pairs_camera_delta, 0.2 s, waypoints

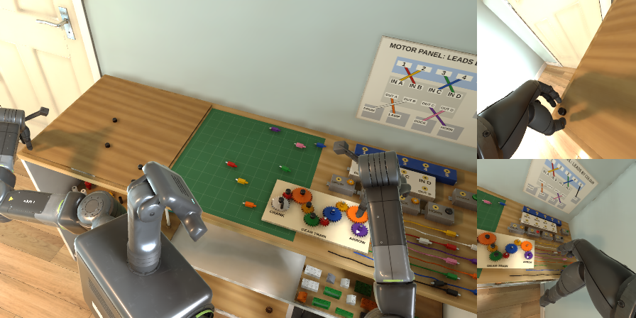R 331 101 940, -4 69 72, 75 -46 48, 96, tips 15 -12 123, 21 106 124, 4 106 125, -13 107 122, -28 104 102. L -781 -58 1433, -4 70 72, 60 59 -54, 31, tips 15 -24 124, 24 -70 126, 6 -69 125, -10 -40 66, -21 -39 60. Base. Camera 1058, 4 -69 -72

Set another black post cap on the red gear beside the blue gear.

R: position x=+0 y=+0 z=+0 | L: position x=+0 y=+7 z=+9 grip=-11 thumb thumb_x=+0 thumb_y=-4 thumb_z=+0 index index_x=+0 index_y=+4 index_z=+0 middle middle_x=+0 middle_y=+3 middle_z=+0 ring ring_x=+0 ring_y=+0 ring_z=+0 little little_x=+0 little_y=+0 little_z=+0 | base forward=+0 left=+0 turn_left=+0.0
